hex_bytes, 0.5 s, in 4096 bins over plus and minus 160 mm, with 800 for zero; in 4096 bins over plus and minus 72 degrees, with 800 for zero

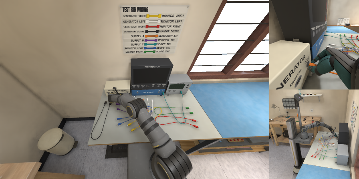R -76 668 605, -2 68 73, 100 0 3, 1, tips 12 31 104, 13 53 106, 6 38 52. Base. Head -3 45. Camera 718, 0 71 71, 100 0 0

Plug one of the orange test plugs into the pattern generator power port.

800800800800800800CE280B75580E7FE84E8018007F3841800800800800800
